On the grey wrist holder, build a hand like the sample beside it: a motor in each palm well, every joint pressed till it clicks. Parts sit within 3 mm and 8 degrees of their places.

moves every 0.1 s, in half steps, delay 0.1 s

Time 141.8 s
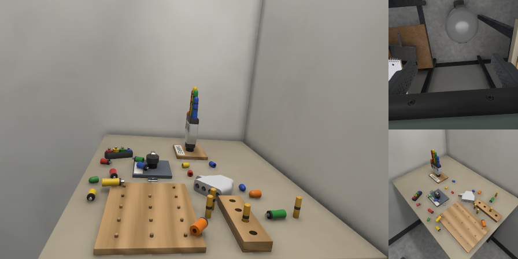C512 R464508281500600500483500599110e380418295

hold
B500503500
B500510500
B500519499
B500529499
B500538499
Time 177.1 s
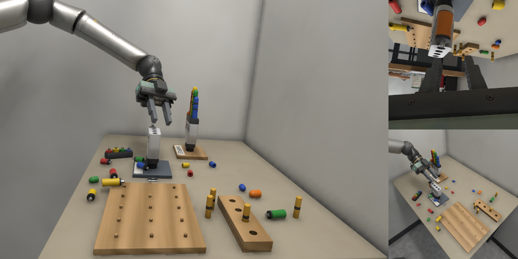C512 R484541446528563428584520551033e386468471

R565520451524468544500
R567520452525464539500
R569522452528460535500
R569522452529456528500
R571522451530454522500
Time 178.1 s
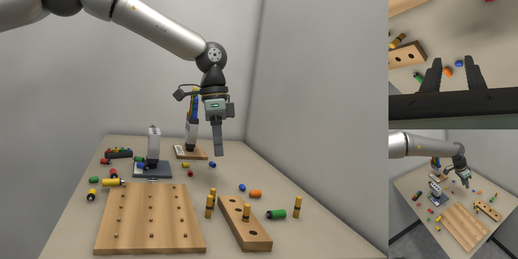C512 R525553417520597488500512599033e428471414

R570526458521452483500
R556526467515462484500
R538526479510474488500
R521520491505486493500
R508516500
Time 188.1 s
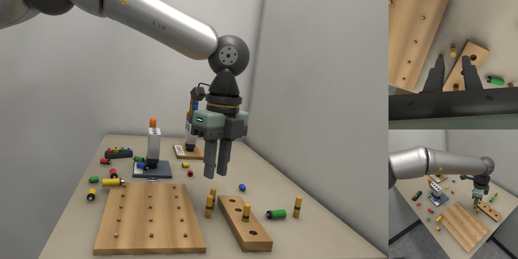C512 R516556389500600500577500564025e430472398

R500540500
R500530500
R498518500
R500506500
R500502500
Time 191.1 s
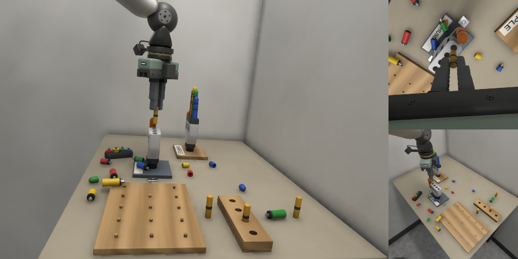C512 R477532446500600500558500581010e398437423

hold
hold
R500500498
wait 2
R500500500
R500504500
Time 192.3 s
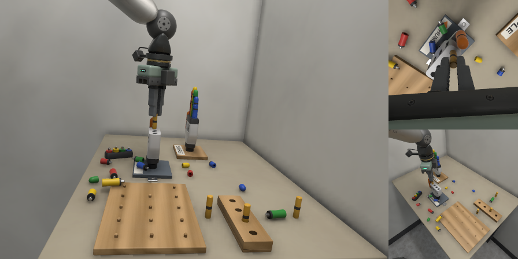C512 R477537446500600500558500582010e399438424

R500540500
R500544500
R500542500
R500534500
R500526500
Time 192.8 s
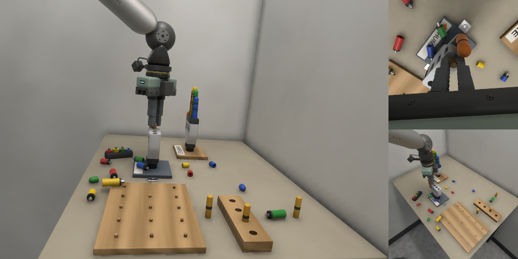C512 R477544446500600500558500582010e401440425

hold
hold
R500510500
R500502500500500500510
R500502502500500500509
R500500502
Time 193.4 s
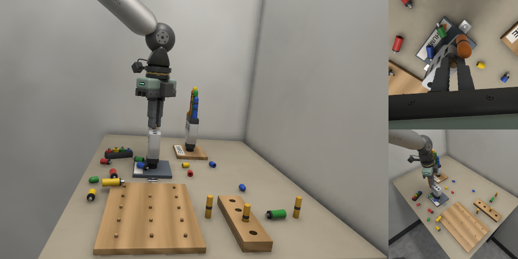C512 R477544446500600500558500582020e401441425

hold
hold
hold
R502490500
R502478498
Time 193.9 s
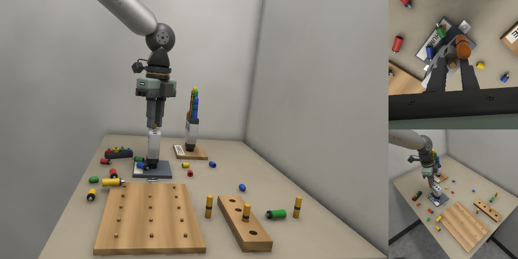C512 R477544447500600500558500582019e401441425

R507474484500502500500
R517478467500504500500
R536492439500508500500
R548506411500512500507
R557514395500512500500
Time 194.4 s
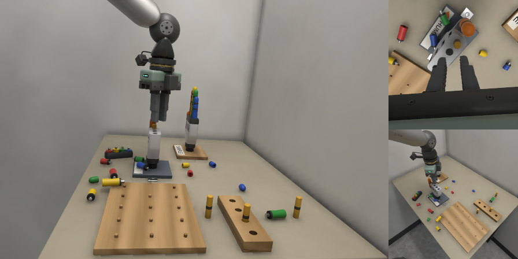C512 R481539439500600500560500580019e402440421

R560514390500512500500
R562516390500514500500
R562516390500514500500
R562514390500512500500
R560514390500512500500
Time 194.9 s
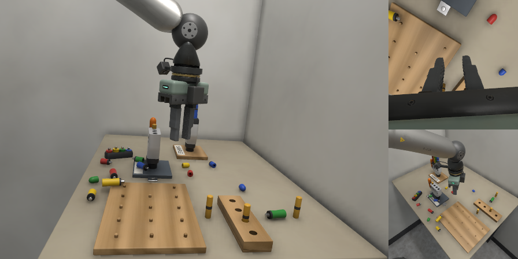C512 R500543406500600500571500571026e417452407

R559516395500512498500
R553518406500512498500
R538526432
R524532460500502500500
R511528483
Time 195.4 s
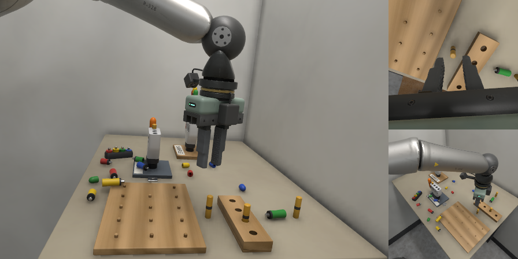C512 R513548383500600500577500564026e426466396

R503522495
hold
hold
hold
R500500500
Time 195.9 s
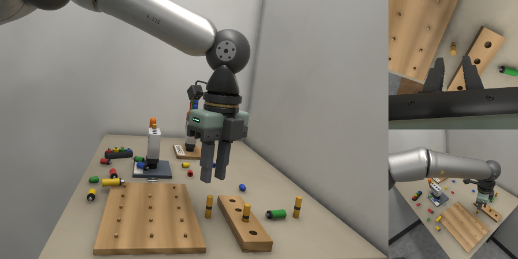C512 R514552380500600500577500564026e428469395

R500504500
R500518500
R500532502
R500540502
R500540500
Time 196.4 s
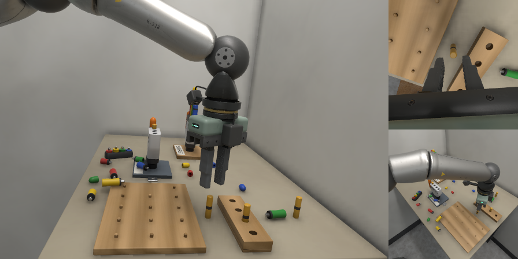C512 R514557381500600500577500564026e429472395

R500530500
R500516500
R500506500
hold
R500502500500500500474
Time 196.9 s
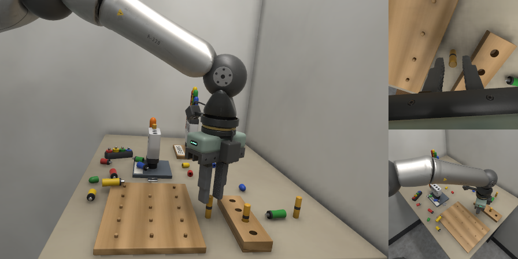C512 R514563381500600500577500564026e430474395

hold
R500500500
hold
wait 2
R500490500
R498476500
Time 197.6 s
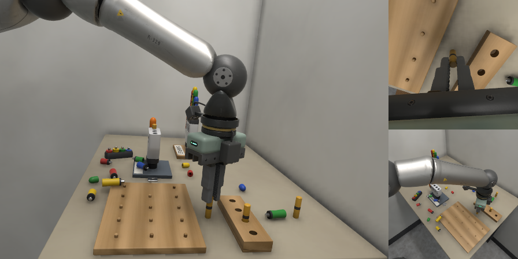C512 R514563381500600500577500564010e430474395

R494460510
R488452521
R474450547
R456452571
R446452590
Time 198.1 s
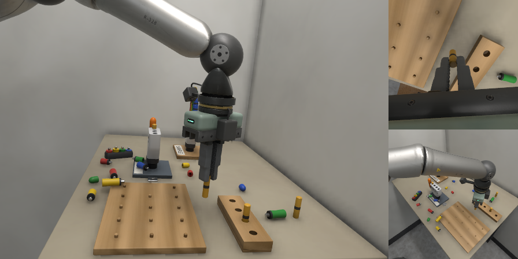C512 R510551388500600500577500564010e423461401

R444454597
R443456601
R441456601
R439460602
R441462601
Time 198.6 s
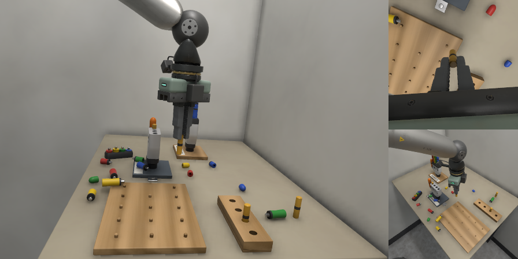C512 R495540413500600500577500564010e411446412

R443466601
R445470594
R456484571
R471498545
R489510523
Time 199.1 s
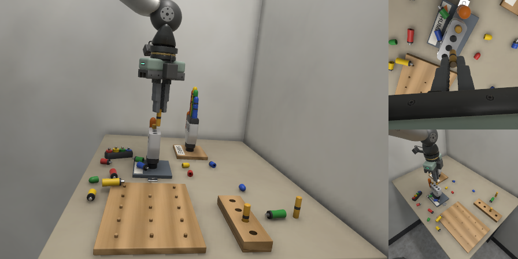C512 R479532439500600500577500564010e398437422

R497512507
R500510500
hold
hold
hold
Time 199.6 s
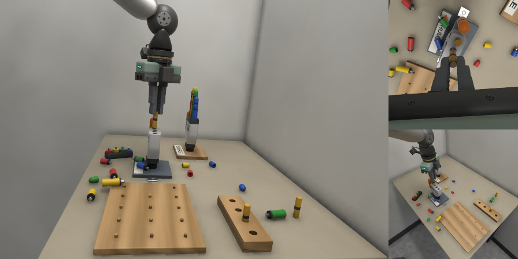C512 R478534441500600500577500564010e398437423

R500506500
R500512502
R500514502
R500516500
R500524500
R500536500
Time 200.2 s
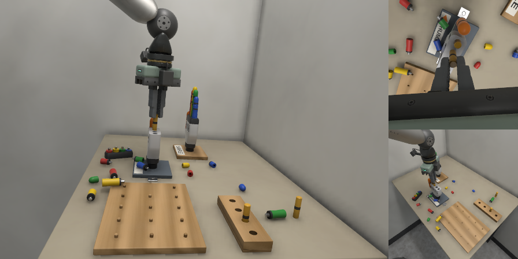C512 R478536441500600500577500564010e399438423

R500544500
R500548500
R500542500
R500534500
hold
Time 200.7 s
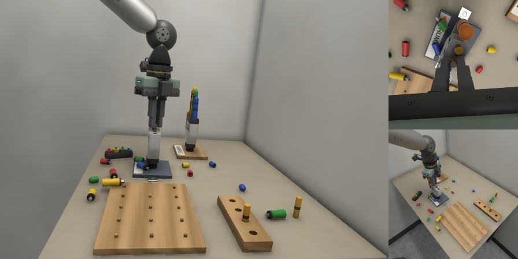C512 R478544441500600500577500564010e402441424

R500518500
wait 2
R500510502
R502504502500500500510
R502502502500500500509
R500498500
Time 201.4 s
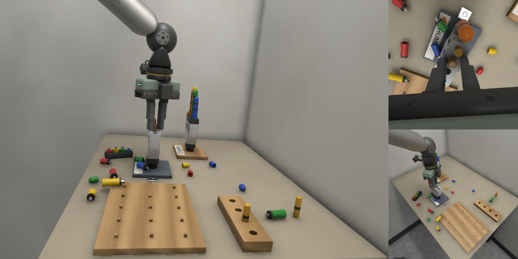C512 R478545441500600500577500564019e402441424

hold
hold
hold
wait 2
R500490500
R502480500
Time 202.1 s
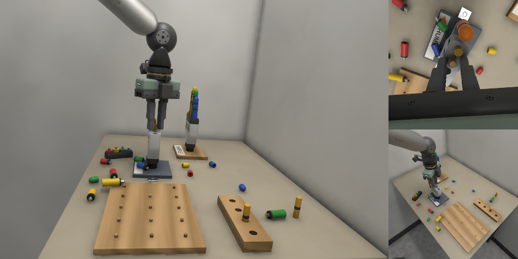C512 R478543441500600500577500564019e401440424

R509474494504506499500
R518478488510514498500
R535490474518524496500
R553502464525536494507
R564510457531544493500
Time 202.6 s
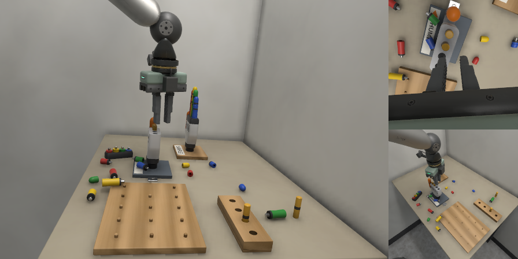C512 R484539437503599510585492552019e402440420

R568512454533546493500
R571510451533546491500
R571510449533546491500
R571508449533546493500
R571508449533546493500
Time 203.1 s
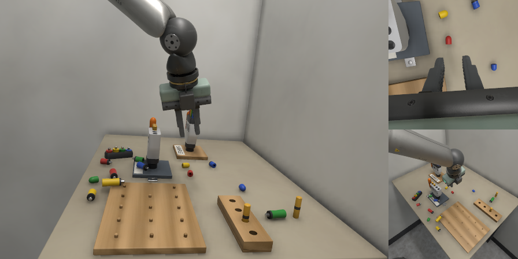C512 R506542423522590537597476500026e413447403

R573508449533546491500
R572506447533546491500
R572508447533548491500
R572508445533548491500
R574506445533546491500
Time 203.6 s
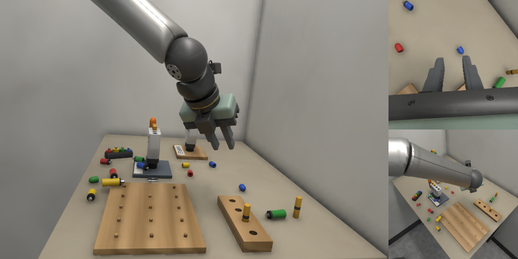C512 R526544408549573547583477450026e420455389

R574508445533546491500
R574508445533546491500
R571508443533546493500
R570508446531544493500
R565510451527538492500
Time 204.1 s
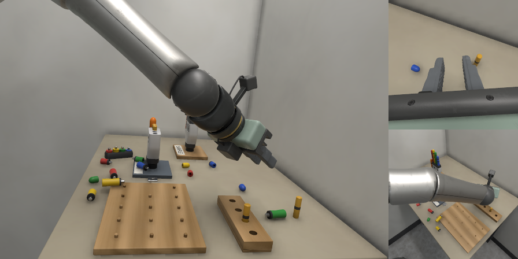C512 R546546392573555541552494415026e426469377

R554518466517524494500
R543526482505510497500
R530524497
R515518503
R505510503
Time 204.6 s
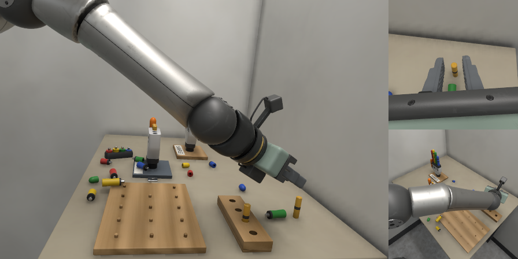C512 R556552387579550536542500409026e430481376

hold
hold
hold
R509514504
R518528508502500500500
R521536512
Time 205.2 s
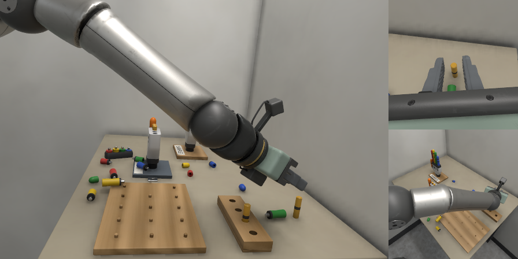C512 R558555388579550536542500409026e432486377

R518532508
R512524508
R509514504
R504506501
hold
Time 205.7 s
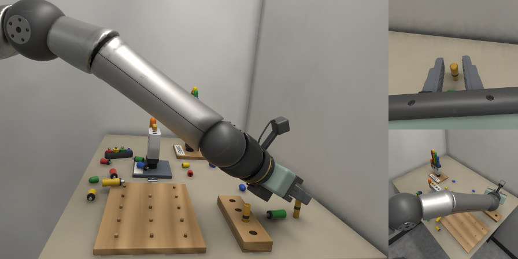C512 R562561390579550536542500409026e434494379

hold
R500500500500500500474
hold
hold
hold
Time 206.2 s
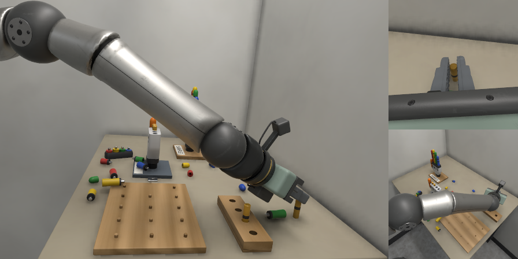C512 R562561390579550536542500409010e434494379

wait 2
R500488500
R498474500
R487460507500498500500
R473452516500496500500
R444452533500490500500
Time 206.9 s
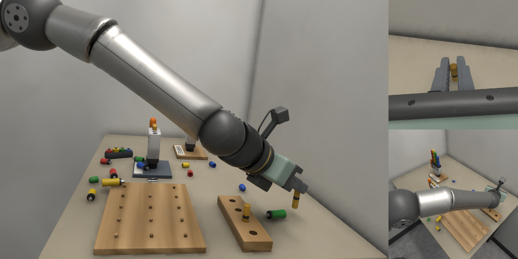C512 R559553391579549537543500410010e432484378

R415458550500484500500e458398487
R399460561500480500500e450398489
R392462567500478502500e448406489
R388462568500478502500
R387464570500478500500
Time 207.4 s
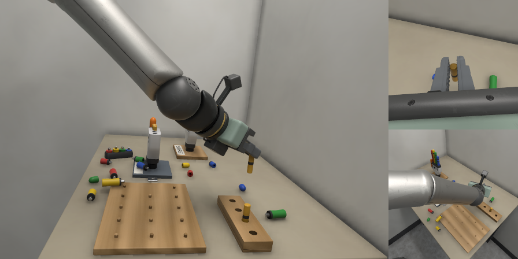C512 R532542407571549550558500418010e418457374

R387466570500476500500
R386468568500476502500
R386470568500478502500
R387470570500478500500
R388472568500478500500
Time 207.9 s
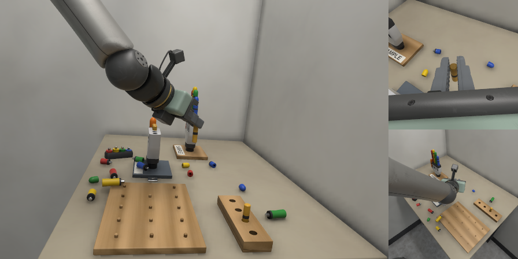C512 R500533426559550563573499432010e403439378

R393476563500478502500
R417488549500482502500
R444500533500488500500
R471510519
R491514506
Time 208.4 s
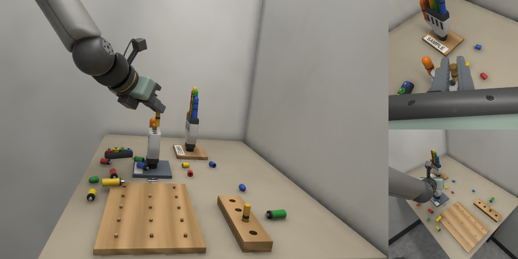C512 R480530438550550571582499442010e394432381

R500510500
hold
R500500500
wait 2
R500506500
R500512500
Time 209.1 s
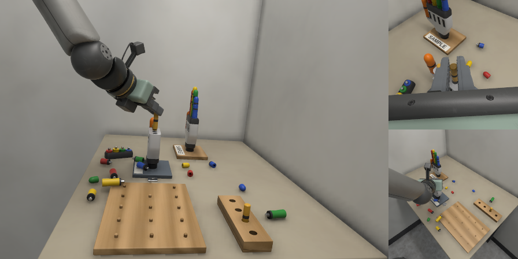C512 R480532438550550571582500442010e395433381

R500514500
R500516500
R500524500
R500536500
R500540502
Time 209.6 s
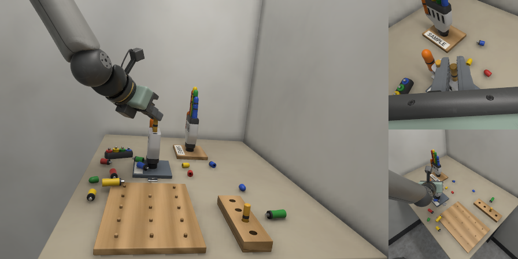C512 R480536438550549571582500442010e398435380

R500540502
R500532500
R500526500
R500518502
hold
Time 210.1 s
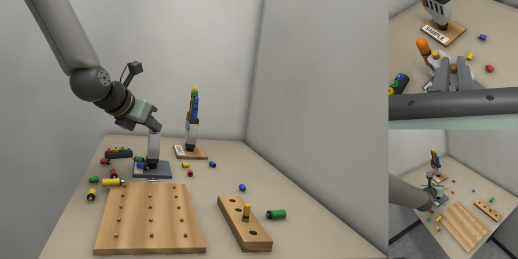C512 R480542438551548571582499442010e403439379

hold
R502510502
R502502502497500505510
R502500502498500502509
hold
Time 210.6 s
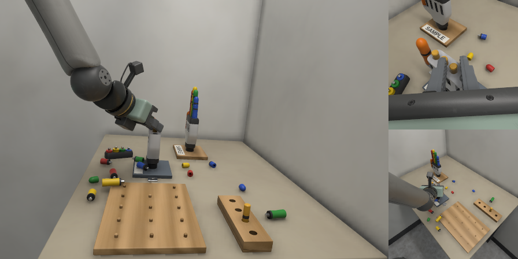C512 R480542438550549571582500442020e402439379

hold
hold
hold
R497492495
R493486485
R497484468500502500500
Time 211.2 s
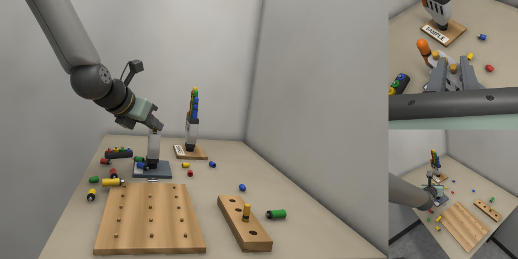C512 R479541437550549571582500443019e402438379

R511486450502504500500
R537494428503508497500
R560504411505510495507
R572510398507512494500
R575510393507512494500
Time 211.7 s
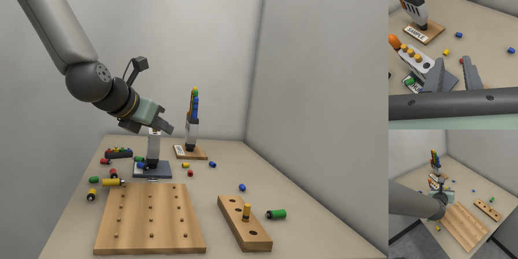C512 R489539419556546569578499437026e401439373

R575514393505512495500
R577518393505512495500
R575518393505512495500
R575520393507514494500
R573522396507514494500
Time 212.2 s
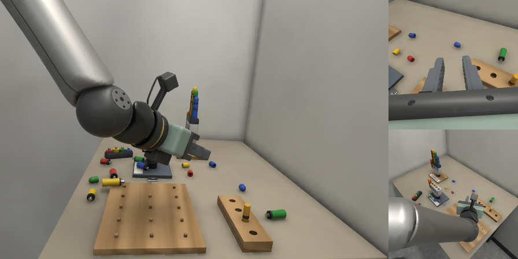C512 R510544389565539565570500429026e409453361

R568524401505512495500
R555522424503510495500
R541520452503506495500
R526516480502504498500
R514514497
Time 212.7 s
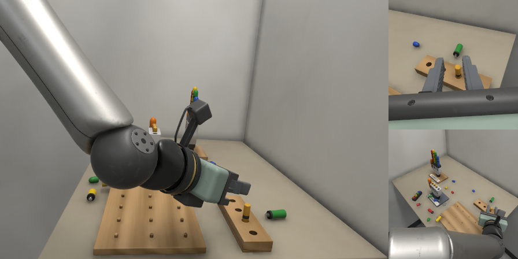C512 R525550368572534561564500423026e417471353

hold
hold
hold
R508514507
R517528513
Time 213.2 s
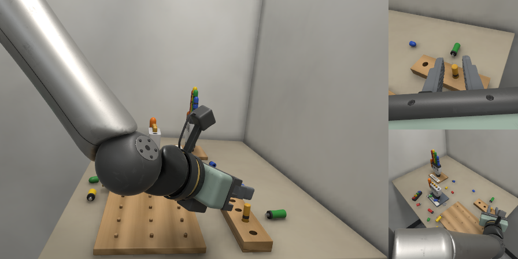C512 R527551368572534560564500423026e418473353

R520534518
R518530516
R513522511
R510512506
R503506503
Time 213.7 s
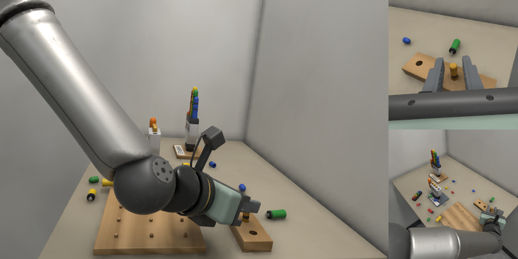C512 R531559372572534560564500423026e422480354

hold
R500500500
R500500500498500500474
hold
hold
hold
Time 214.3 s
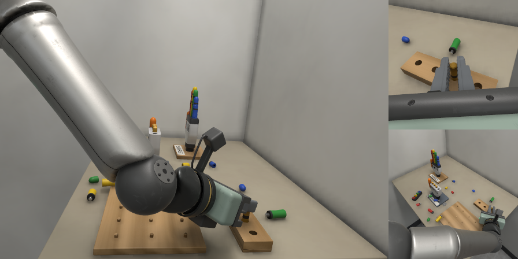C512 R531560373572535560564500423010e422481354

hold
hold
R500488500
R500474500
R498458502
R493448508
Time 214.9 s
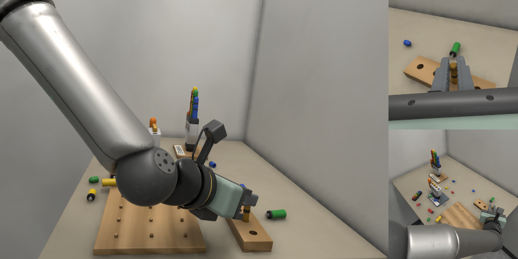C512 R531556373572535560564500423010e421479354

R477444528500496500500
R458446550500492500500
R440454571500490500500
R427464586500488500500
R422468593502488500500
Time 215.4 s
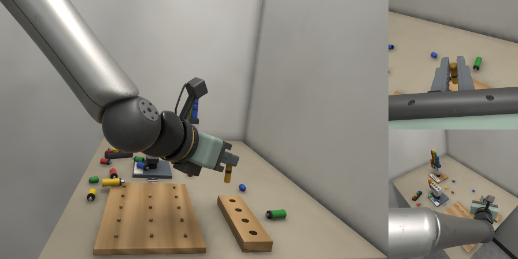C512 R518541388568534564569500427010e413458359

R420468594500488500500
R421466595500486500500
R421466597500486500500
R420468594500486500500
R420468594500486500500
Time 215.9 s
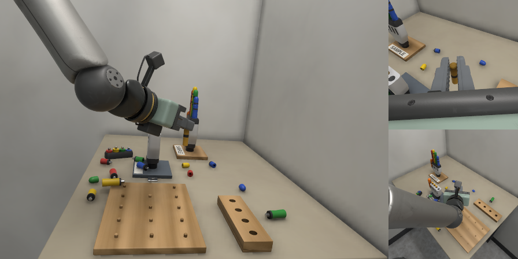C512 R498532412561534571576499435010e404445365

R427472588500486502500
R436478580500488502500
R455498555
R474516532500496500500
R489524515
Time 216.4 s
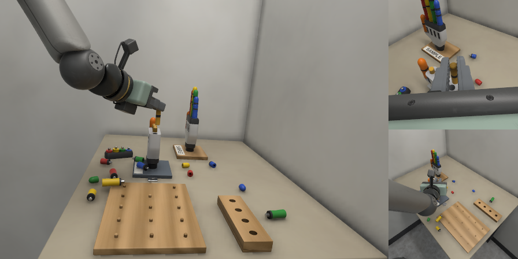C512 R481529432554535577582500442010e397436374

R497520505
R500510500
hold
R500500498
hold
hold
